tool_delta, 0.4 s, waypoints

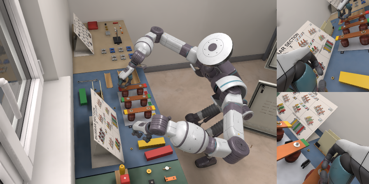R -87 1164 1377, -7 100 -4, -84 -8 -53, 0, tips 24 43 134, 28 70 136, 9 56 79. L 35 1096 838, 0 100 0, 79 0 -62, 6, tips 24 -39 133, 26 -77 136, 9 -54 92. Base. Camera 1262, 1 66 75, 100 -2 0

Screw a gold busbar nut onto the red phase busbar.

R500500500500500500504t500496500i499506500m500499505 L500500500500500500499t500501501i500500500m500500500 B500500500
